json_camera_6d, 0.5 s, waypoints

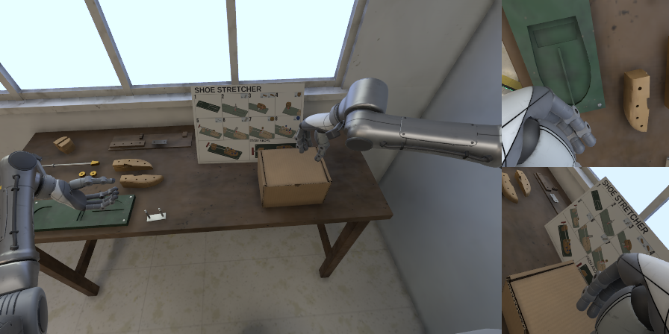R 171 -42 714, 5 71 71, -60 -54 59, 36, tips 14 25 134, 24 76 135, 6 77 135, -11 77 131. L -437 61 776, 87 -22 45, 13 -77 -63, 28, tips 15 -29 134, 25 -72 135, 7 -73 135, -12 -73 131. Base. Head -7 49. Camera 754, 0 -66 -75
{"right": {"position": [0.171, -0.042, 0.714], "rotation": [-0.800, 0.452, -0.395, -0.598, -0.544, 0.588], "gripper": 0.036, "thumb": [0.014, 0.025, 0.134], "index": [0.024, 0.076, 0.135], "middle": [0.006, 0.077, 0.135], "ring": [-0.011, 0.077, 0.131]}, "left": {"position": [-0.437, 0.061, 0.776], "rotation": [-0.481, -0.602, 0.637, 0.128, -0.767, -0.629], "gripper": 0.028, "thumb": [0.015, -0.029, 0.134], "index": [0.025, -0.072, 0.135], "middle": [0.007, -0.073, 0.135], "ring": [-0.012, -0.073, 0.131]}, "base": [0.000, 0.000, 0.000], "head": [-0.118, 0.850]}

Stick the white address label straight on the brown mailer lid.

{"right": {"position": [0.170, -0.042, 0.714], "rotation": [-0.800, 0.453, -0.393, -0.597, -0.544, 0.589], "gripper": 0.036, "thumb": [0.014, 0.025, 0.134], "index": [0.024, 0.076, 0.135], "middle": [0.006, 0.077, 0.135], "ring": [-0.011, 0.077, 0.131]}, "left": {"position": [-0.438, 0.062, 0.776], "rotation": [-0.481, -0.602, 0.638, 0.127, -0.767, -0.629], "gripper": 0.028, "thumb": [0.015, -0.028, 0.134], "index": [0.025, -0.072, 0.135], "middle": [0.007, -0.073, 0.135], "ring": [-0.012, -0.072, 0.131]}, "base": [-0.029, 0.142, 0.034], "head": [-0.118, 0.850]}
